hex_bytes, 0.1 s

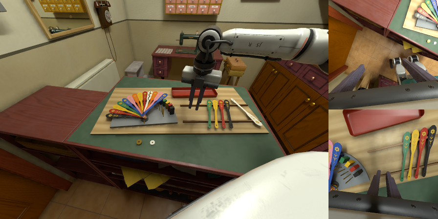R 132 340 375, 1 100 0, 93 -1 -37, 18. L -408 140 78, 0 100 0, 91 0 41, 128. Base. Head -24 44. Camera 430, 0 69 72, 100 0 0

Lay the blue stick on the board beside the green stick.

7AC6D97FB8107F8856DB0800800800800800800000800800800800800
